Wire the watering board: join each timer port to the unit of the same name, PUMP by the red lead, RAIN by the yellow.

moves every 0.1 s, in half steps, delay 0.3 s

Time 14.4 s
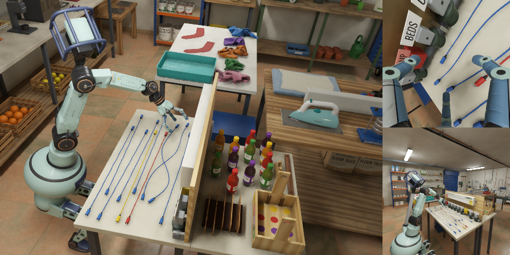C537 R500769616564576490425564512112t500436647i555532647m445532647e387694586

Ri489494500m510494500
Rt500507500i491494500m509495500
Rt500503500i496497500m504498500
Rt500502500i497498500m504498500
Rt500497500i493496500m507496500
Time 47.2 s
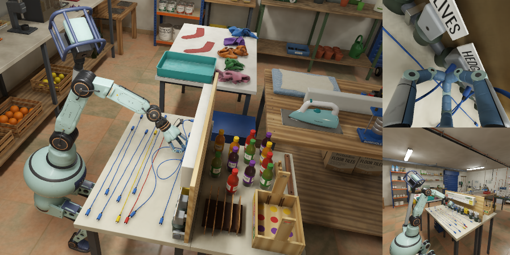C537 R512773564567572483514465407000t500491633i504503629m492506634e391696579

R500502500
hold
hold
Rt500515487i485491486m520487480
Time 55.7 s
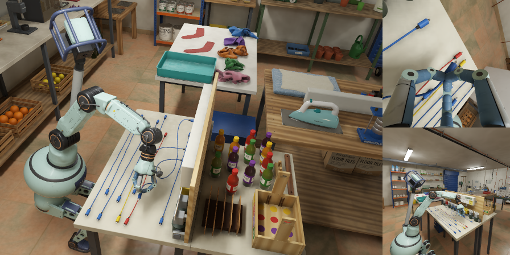C537 R466768486489586451406474477001t500490632i506502629m494506633e400704562

R525456562503442497500t500513490i487494490m518487482
R525458562501442496500
R527460562499444498500t500514489i486493489m519486481
R530458561497444497500
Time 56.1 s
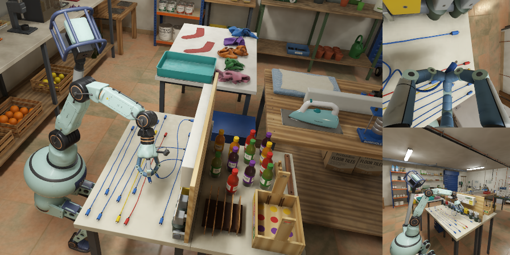C537 R472760499508588453421477443001t500490632i506502629m494506633e391697570

R530456561495444494500t500515488i485493487m520485479
R534456560496444493500
R543456561492442491500t500516487i484492486m521484477
R554460551490446491500
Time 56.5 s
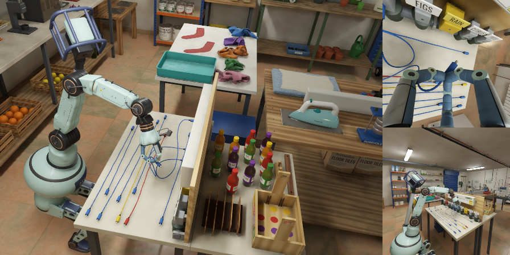C537 R480749515531587462457477413000t500490633i506502629m494506634e383693576

R566468536490454493500
R566482517493468494500
R555494504497484497500
R534498498
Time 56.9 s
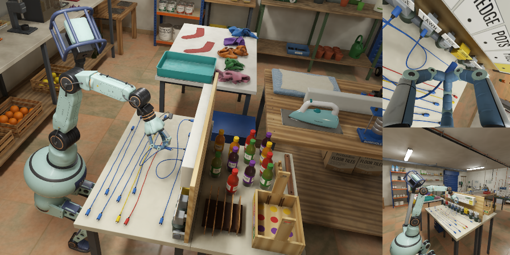C537 R488740527547584472490473404000t500491633i506502629m495507634e379692578

R515500498t500513490i487494490m518486482
Rt500512491i489495492m516487484
R498500499501500498500
hold
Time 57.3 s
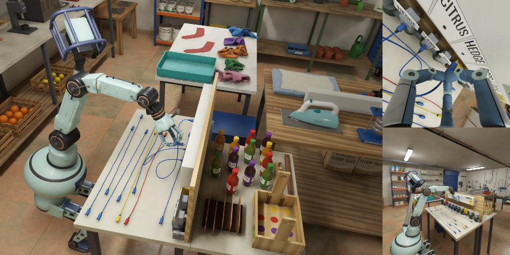C537 R501737530554581478508469405000t500491633i506502629m495507634e387695575

hold
R513500500501504504500
R521498498502508507500
R524498497
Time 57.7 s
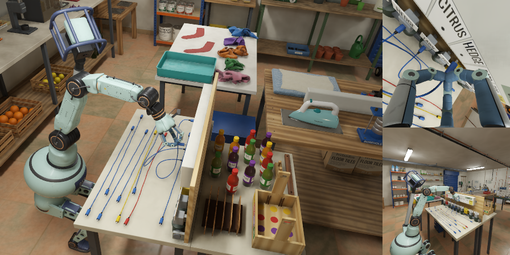C537 R502737530555581479508469405000t500491633i506502629m495507634e387695575

R518498497499502502500
R515500498
R518500497
R520502496t500514490i487494490m518486482
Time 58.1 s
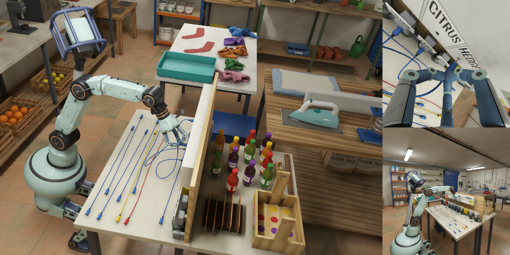C537 R505736529552583478506471405000t500491633i506502629m495507634e392697573

R522504496t500515489i485493488m520485479
R526504497t500517487i483492485m522484476
R526502495
hold
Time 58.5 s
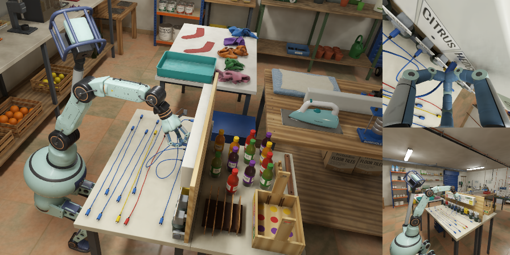C537 R507736529551583477506470405000t500490633i506502629m494507634e396699572

Ri484492486
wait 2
R513502498
R502502499
R500504500
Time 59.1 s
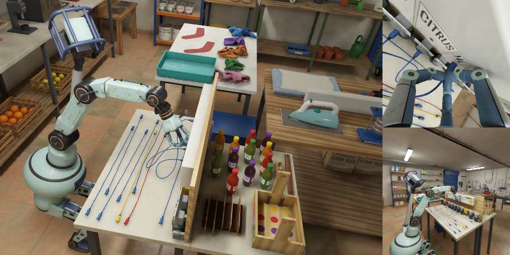C537 R508736529551583477506470405000t500490632i505501629m494506634e397700571

hold
hold
Ri483492485
hold
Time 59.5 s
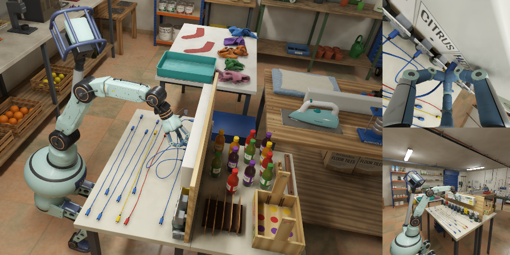C537 R508736529552583477506470405000t500490633i506502629m494506634e395699572

Rt500511491i489495491m515488483
Rt500500497i500502499m501496493
Rt500492500i509507503m491502498
Rt500492500i510507503m489503498
Ri510508504
Ri509506504m495502501
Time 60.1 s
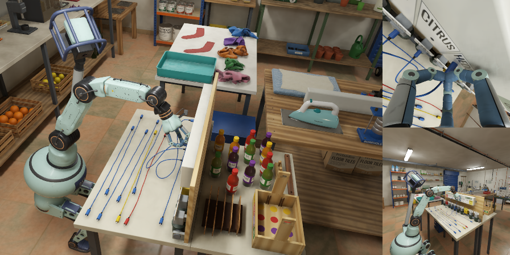C537 R508736529551583477506470405000t500490632i506502629m495507634e395699572

Ri508505504
R502500499i508504503
R502494499i507503503
R500486500i506503502
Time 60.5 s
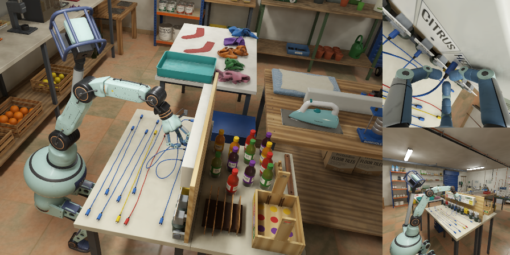C537 R508736529552583477506470405017t500483632i512507630m485509632e395699572

R498476501
R491470502
R470478510501496502500i503501501
R446490521499490504500i499499500
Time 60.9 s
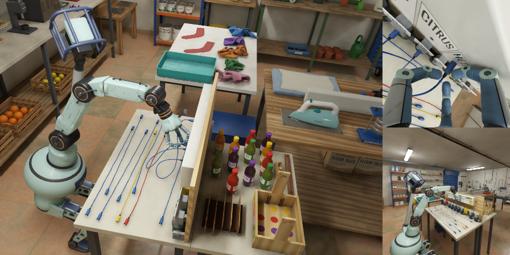C537 R507735529552582477505470405021t500482632i517510633m484510633e395699572

R424502538498480508500i496497499
R415514554497468512500
R414526564496460513500i497498499
R418534572497454512500
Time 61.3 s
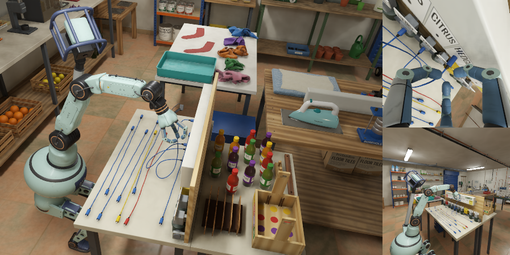C537 R501731531551583479509470405024t500482632i520512634m484510633e389696574

R427540578499450510500
R436544581499446510500
R448546583500444508500
R458546584503444505500
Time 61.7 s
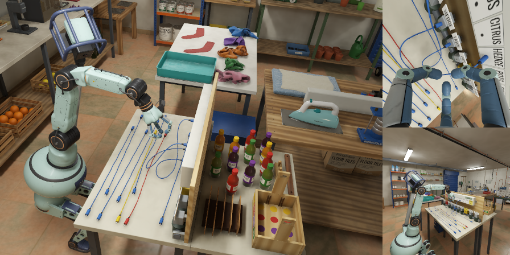C537 R483736545549586490538468413021t500482632i516509633m484510633e371689581

R471548583505444506500
R482550580505444504500
R495552580506444502500
R505552581508444502500
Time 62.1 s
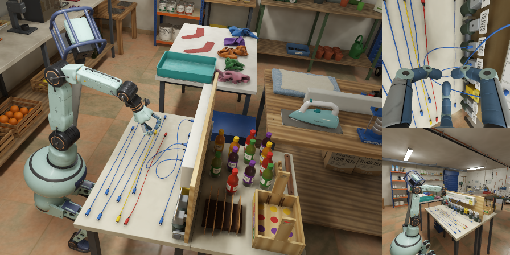C537 R471745561546589506567470432021t500482632i516509633m484510633e360688585

R519554583508444500500
R531556580511446499500
R544562576511446497500
R554566570513450498500
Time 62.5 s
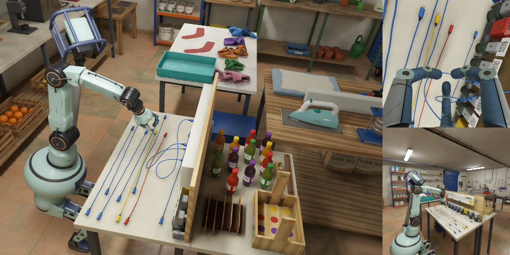C537 R468757582536589529592473470021t500482632i516509633m484510633e363688583

R551566559511458497500
R545562545509468497500
R529550527506482500500
R515536513504492501500
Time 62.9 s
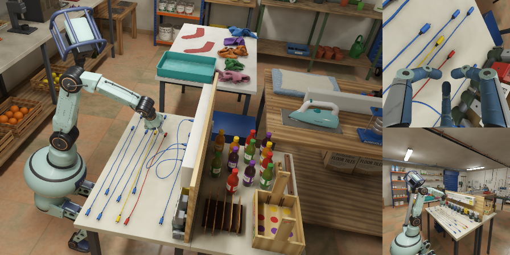C537 R476770599521586547596473506021t500482632i516509633m484510633e381692579

R505518506
hold
hold
hold
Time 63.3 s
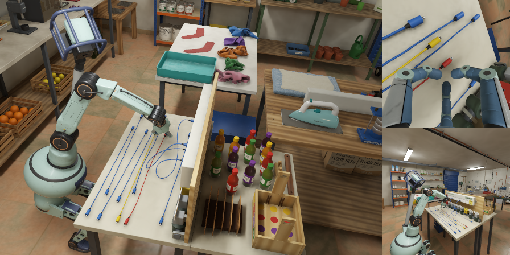C537 R483781607513583554594472521021t500482632i516509633m484509633e395698578

R502512513
R505524525
R505534526
R503538520
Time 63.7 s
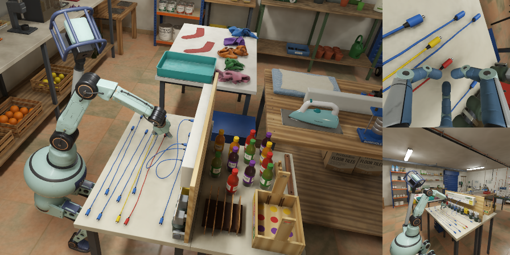C537 R483782607513583554594472521021t500482632i516509633m484509633e395698578

R501534511
R501526502
R500516500
hold
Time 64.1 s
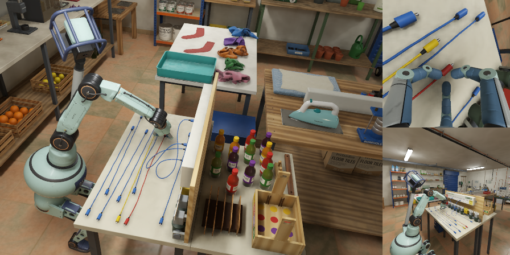C537 R484789612513583554594472521021t500482632i516509633m484509633e398699579

Rt500499501m500499500
Rt500504501i495497500m504497500
hold
Rm504497500
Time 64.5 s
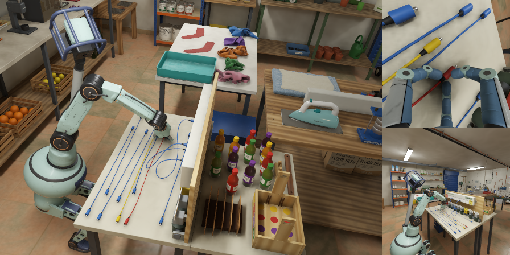C537 R484792612513583554594472520020t500483632i516509633m484510633e399700579

Rt500504500i500500499m504497500
Rt500499500m504497500
Rt500502498i495497497m504498497
Rt500503497i493496497m504497496
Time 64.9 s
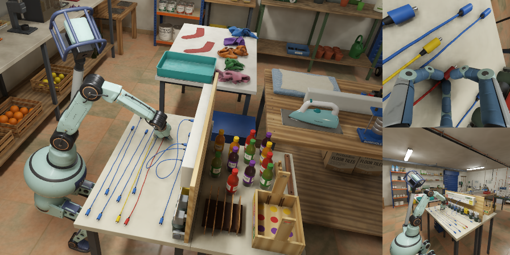C537 R484792612513583554594472520014t500486633i514508633m487508633e399700579

hold
R500500500i496498499
R499494502i498499500
R499484502
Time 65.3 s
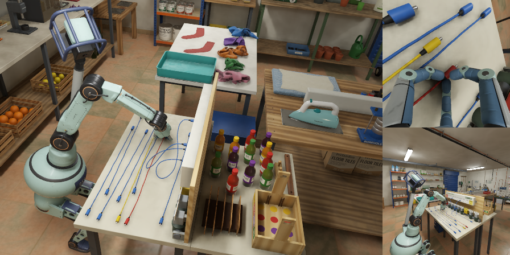C537 R484792612513583554594472520010t500487632i513507631m490506633e399700579

R500470500t500503499m504497498
R501462498t500503498i498499500m504497497
R500458500t500504498i498498500m505496497
R500458500t500505498i495497497m506496496
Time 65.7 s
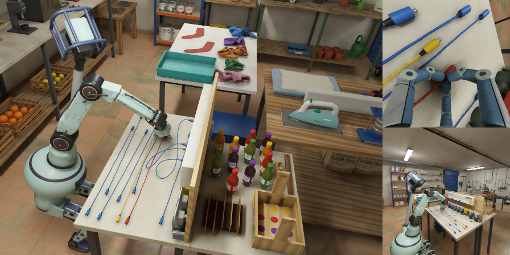C537 R484790612513583554594472520007t500488631i510506631m491506631e398700579

R500474500t500505497i494497496m507496495
R500490500t500506496i494496495m508495494
Rt500506497i495497498m508494494
Rt500507496i495497497m509493493
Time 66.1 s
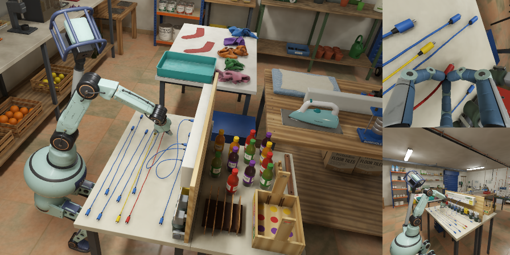C537 R484781612513583554594472520005t500489632i509505631m491506632e395698579

hold
Rt500508495i493496496m511492492
R502498501t500509494i493496495m512492490
R510486507498508499500
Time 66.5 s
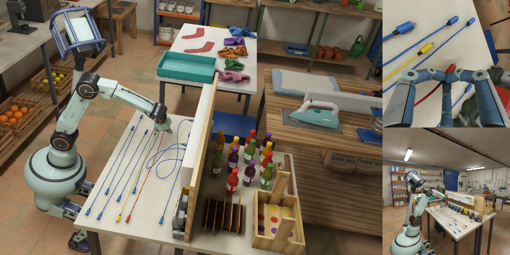C537 R484780612513583554594472520002t500490632i506503629m492506632e395698579

R520474516494518500500t500510493i491495494m514491489
R528476525491534502500t500511493i491495493m514490488
R531488530489550501500t500511492i490494492m515490487
R528494531489556501500
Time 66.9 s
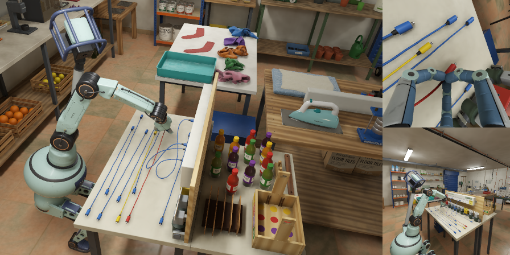C537 R485779613514583553594472518001t500490632i505503629m492506633e395698580

R526494531491558502500t500513491i488493491m516489485
R524496530494558498500t500512491i489494492m516489486
R523496528497560497500
R523496528500560494500t500514489i487493489m518488483
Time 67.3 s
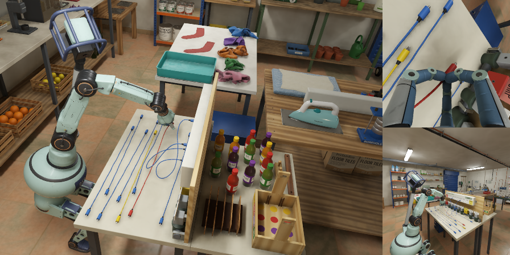C537 R491776618527587542596473493001t500490633i505503629m492506633e392696582

R526498526500560492500t500513490i488493490m517488484
R527498523503560490500
R530496519504558487500t500512491i489493491m516489485
R533498516505558485500
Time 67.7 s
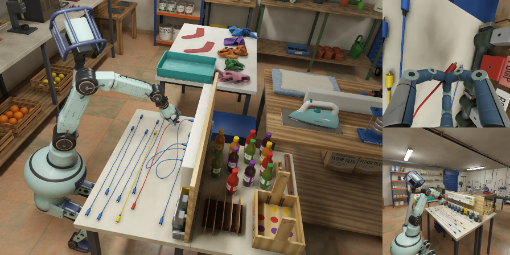C537 R497775623542588523584472454001t500491633i505503630m492506633e391696585

R535498510507558483500t500514489i487492489m518488483
R536498504508552481500t500516488i485492487m520487481
R537498501505544483500t500517486i483491484m521486478
R540500497503528488500i483490485
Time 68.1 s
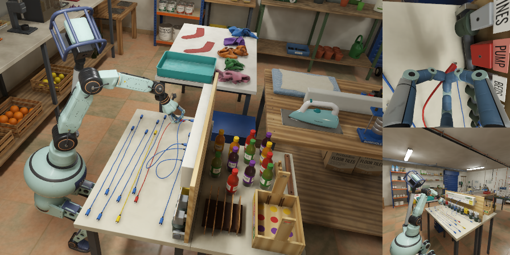C537 R504774628557582501549467419001t500491633i505503630m492506633e395698590

R541502495t500516488i485491487m520486480
R525500495t500513491i488493491m516488485
hold
Rt500513490
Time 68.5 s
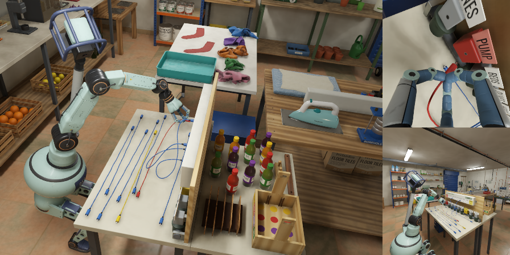C537 R513773628563576486518467407000t500491633i505503629m493507634e402702596

Rm517488484
R502500499
R513498498499504498500
R521498498499506496500
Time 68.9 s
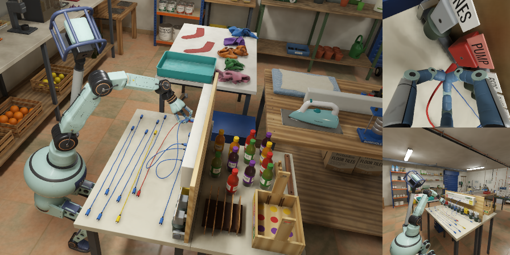C537 R516773628564576485517467407000t500491633i505503630m493507634e404704596

R523500499
R522498496
R520500496
R520500496t500514489i487492489m518488483
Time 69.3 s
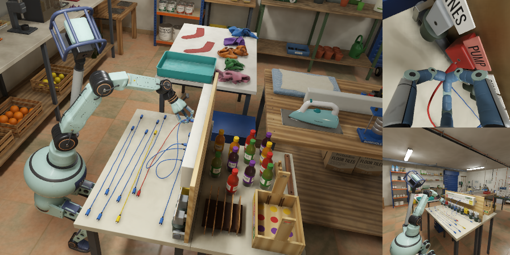C537 R518773627564575484515467407000t500491633i505503630m493507634e405705597

R525502495t500515488i486491487m520487481
R527502493t500517486i484491485m522486478
R523504494t500518486i483490484m523486477
R518502495
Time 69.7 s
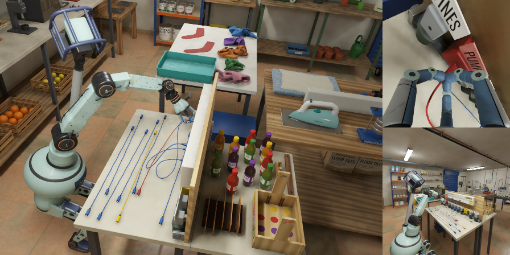C537 R522773627564575483514467407000t500491633i504503630m492506634e408707598

R509502497
R501502498
R498502499
hold
